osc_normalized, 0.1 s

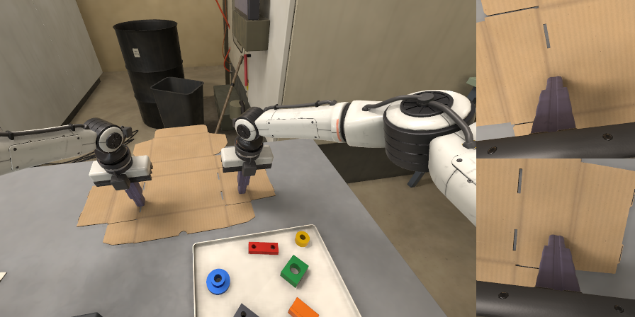R 620 -109 17, 17 5 -98, 1 -100 -5, 0. L 624 192 17, 15 0 -99, 0 -100 0, 0. Base. Head -10 40. Camera 152 -14 536, 76 -13 -64, -17 -98 0

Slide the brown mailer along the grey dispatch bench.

[-0.019, -0.041, -0.001, -0.008, 0.022, 0.003, 1.00, -0.024, -0.039, 0.000, 0.003, 0.014, 0.000, 1.00, 0.000, 0.000, 0.000, 0.000, 0.000]
